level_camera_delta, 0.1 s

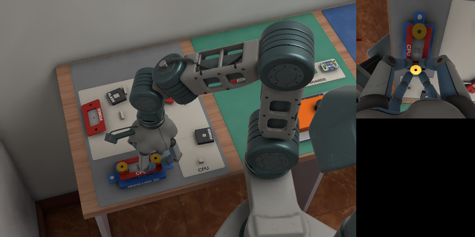R -70 1037 627, 0 100 0, 42 0 91, 27, tips 0 -23 157, 24 0 157, 0 23 158, -23 0 157. Camera 1941, -1 81 58, 100 1 0

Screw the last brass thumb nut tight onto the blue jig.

R500500500500505500495t500502500i496500500m500497500r504500500
